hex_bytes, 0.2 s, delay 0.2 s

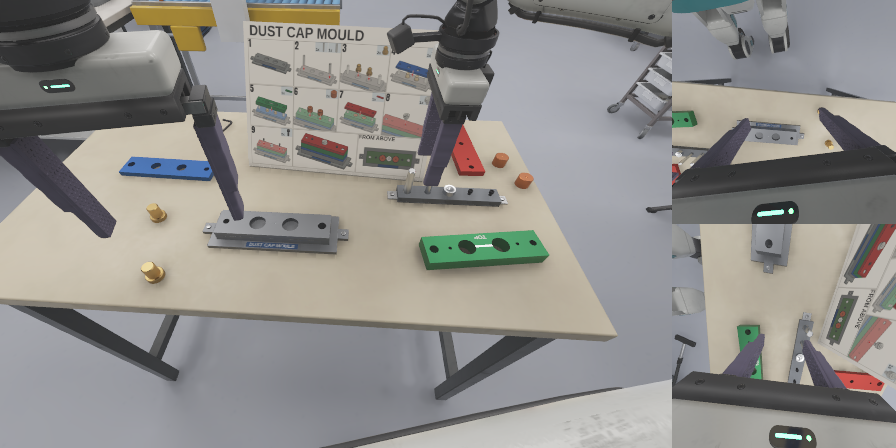R 162 324 402, 0 100 -1, 6 1 100, 72. L -180 238 209, 0 100 1, -98 0 -18, 128. Base. Camera 466, 0 77 63, 100 0 0

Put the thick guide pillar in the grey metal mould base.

8118908A9800800800A6F800800800800800800000800800800
